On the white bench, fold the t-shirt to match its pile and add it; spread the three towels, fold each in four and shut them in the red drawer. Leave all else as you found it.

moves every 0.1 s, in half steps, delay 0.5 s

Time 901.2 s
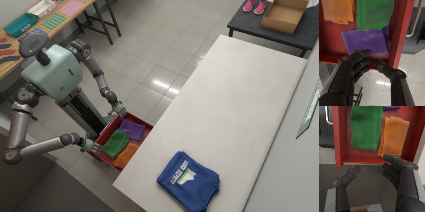C557 R330847385524597504590479462053t500464645i523534647m500535646r477534646e254753346 L372856458509598483420517557003t500512644i523491646m500491646r477491646e322819544

Lt500494498i500503499m500503499r500503499 B465471499
L486494500501500497500t500500501i500499501m500499501r500499501 B461468499
Li500498501m500498501r500498501 B462469499
B470475500
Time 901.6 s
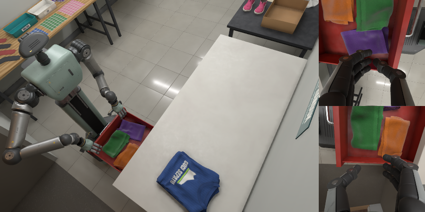C557 R327848385523597504590480462053t500464645i523534647m500535646r477534646e251753345 L369857458508598483420517557003t500512644i523491646m500491646r477491646e319819543

R511502502500500500500 B482485500
Lt500501500
hold
hold
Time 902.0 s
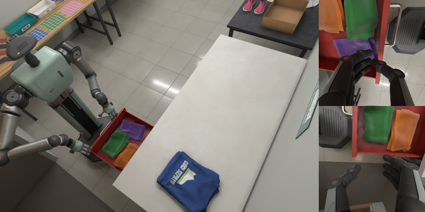C557 R303847383525597504590479461053t500464645i523534647m500535646r477534646e230753344 L345856456510598483420518558002t500510645i523491647m500491647r477491647e299819543

R498498501
hold
hold
hold
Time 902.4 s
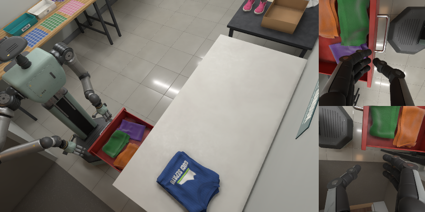C557 R302848383524597504590479461053t500464645i523534647m500535646r477534646e224754343 L343857456509598483420517557004t500512645i523490647m500490647r477490647e293819541

hold
hold
hold
L498502511498500497500
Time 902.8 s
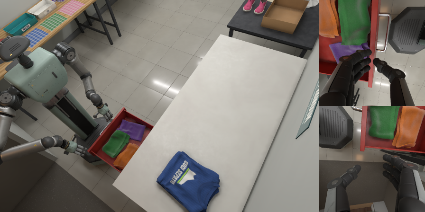C557 R301847383525597504590479461053t500464645i523534647m500535646r477534646e224753343 L342856456509598483420517558004t500512645i523490647m500490647r477490647e294819542

L496504519494500495500
L497506524492500491500
L497508524490500490500
L498512528490500490500
